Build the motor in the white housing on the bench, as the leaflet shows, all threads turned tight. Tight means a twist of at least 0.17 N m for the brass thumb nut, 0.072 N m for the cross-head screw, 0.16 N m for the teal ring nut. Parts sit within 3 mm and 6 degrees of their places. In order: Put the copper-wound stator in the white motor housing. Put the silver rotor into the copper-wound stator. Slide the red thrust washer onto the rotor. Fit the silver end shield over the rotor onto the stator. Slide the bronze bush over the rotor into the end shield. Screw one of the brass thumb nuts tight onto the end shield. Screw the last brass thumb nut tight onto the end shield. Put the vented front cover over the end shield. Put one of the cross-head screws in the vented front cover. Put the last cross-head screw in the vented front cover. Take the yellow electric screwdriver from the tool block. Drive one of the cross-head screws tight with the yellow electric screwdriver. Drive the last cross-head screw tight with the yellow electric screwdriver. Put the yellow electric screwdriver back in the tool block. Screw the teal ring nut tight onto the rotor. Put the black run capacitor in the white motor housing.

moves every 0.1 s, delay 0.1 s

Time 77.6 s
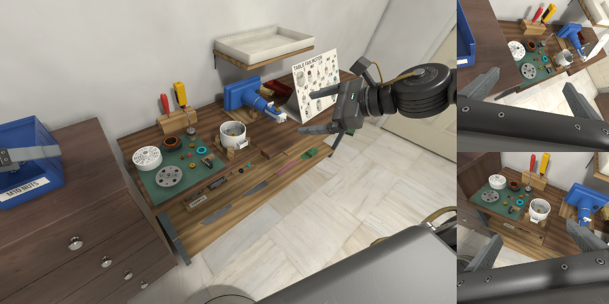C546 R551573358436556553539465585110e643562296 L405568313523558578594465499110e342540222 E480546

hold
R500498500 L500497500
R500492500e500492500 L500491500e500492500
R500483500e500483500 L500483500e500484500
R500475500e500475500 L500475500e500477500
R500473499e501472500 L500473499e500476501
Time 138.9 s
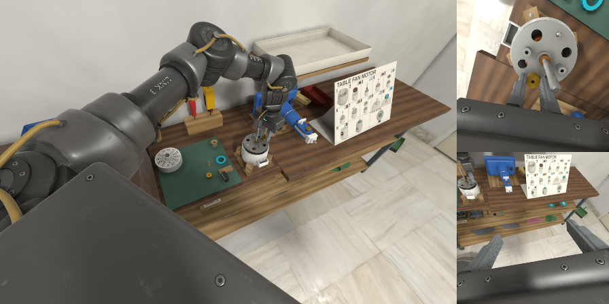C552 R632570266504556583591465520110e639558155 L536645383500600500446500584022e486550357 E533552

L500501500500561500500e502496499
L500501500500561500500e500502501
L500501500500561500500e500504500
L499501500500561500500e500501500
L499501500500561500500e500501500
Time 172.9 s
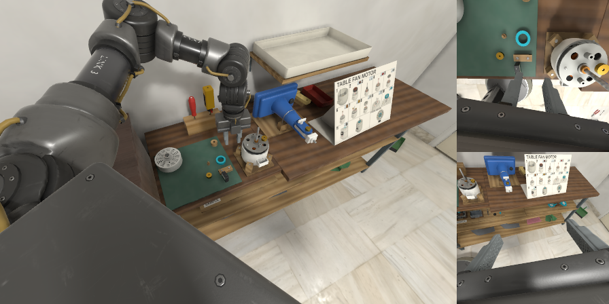C552 R632570266504556583591465520110e639558155 L501634366500600500595500530035e447540365 E533552

L480518491500447500500e481515501
L480518491500446500500e482515500
L481518490500447500500e482514500
L480519490499447500500
L480518491500447500500
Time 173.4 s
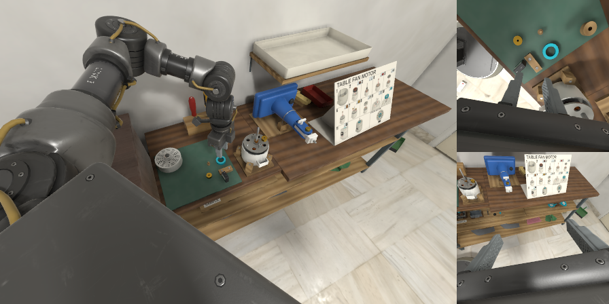C552 R632570266504556583591465520110e639558155 L492643362500600500537500593035e438548365 E533552

L480518491500446500500
L480518491500447500500
L480520490500446500500e483516496
L481523491500447500500e484515496
L484526492500455500500
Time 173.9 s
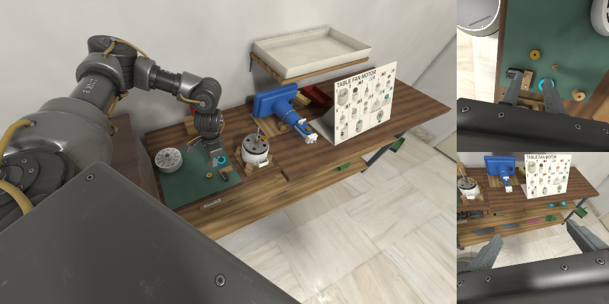C552 R632570266504556583591465520110e639559155 L482653357500600500450500586035e429558364 E533552

L488528494500468500500
L494521497500482500500
L497512499
hold
hold
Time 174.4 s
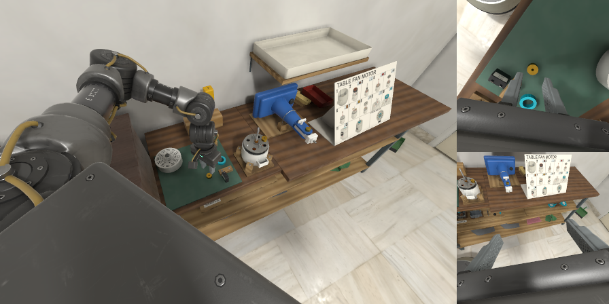C552 R632570266504556583591465520110e639559155 L478663355500600500420500560035e426564362 E533552

hold
L500509500
L500518500
L500525500
L500524500
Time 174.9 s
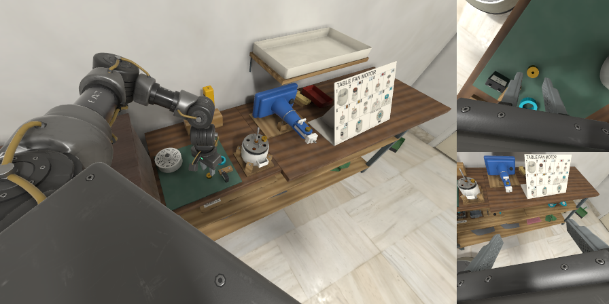C552 R632570266504556583591465520110e639559155 L478667355499600500420500560035e426566362 E533552

L500521500
L500516500
L500510500
hold
hold
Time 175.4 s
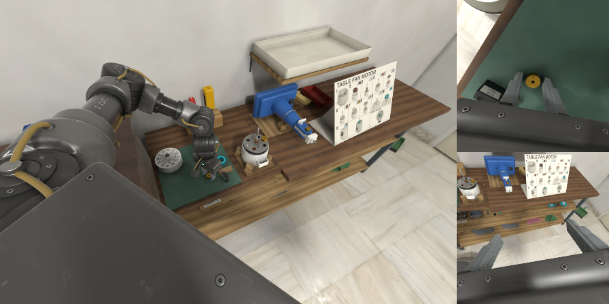C552 R632570266504556583591465520110e639559155 L478675355499600500420500561035e428572361 E533552

L499500500500500499465
hold
hold
hold
hold
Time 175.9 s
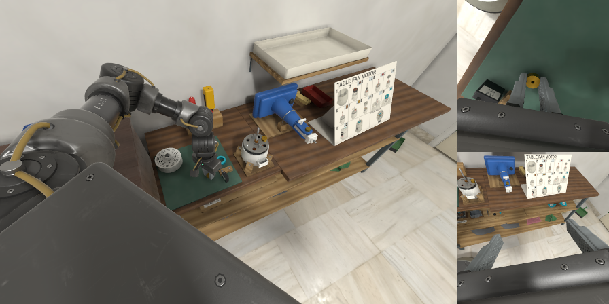C552 R632570266504556583591465520110e639559155 L478675355500600500420500561021e427572361 E533552

hold
hold
hold
L501500500
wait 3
L502489501e504490503
L506477502e504485504
L516466508e511479506
